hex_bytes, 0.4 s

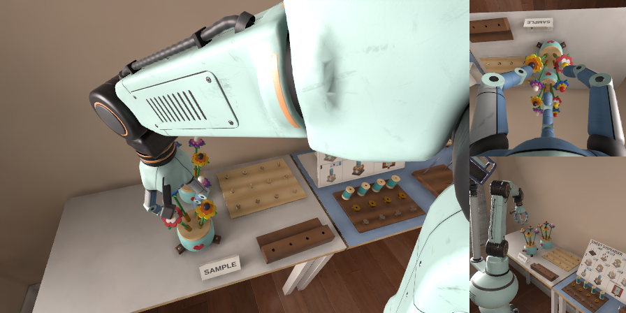R -116 405 271, 5 99 9, -96 2 28, 57, tips 0 -36 146, 31 18 146, -32 18 146. Base. Head -16 46. Camera 1533, 0 72 70, 100 0 0

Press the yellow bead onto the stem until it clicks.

7195BC7627C091B7FA9AE800800800800800800800800800800800800800800
